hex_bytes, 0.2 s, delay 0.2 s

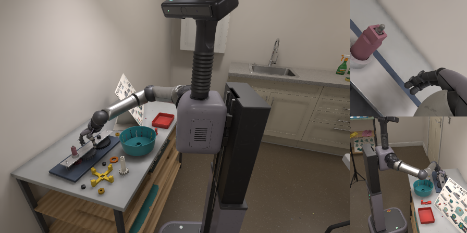R -434 622 818, 0 100 0, -94 0 35, 64, tips 12 1 104, 20 77 105, 5 78 105, -8 34 55. Base. Camera 688, 2 47 88, 100 -3 0

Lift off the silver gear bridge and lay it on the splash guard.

8008008008008008005517FF8548008007B78007FC7C1802800800800800800800
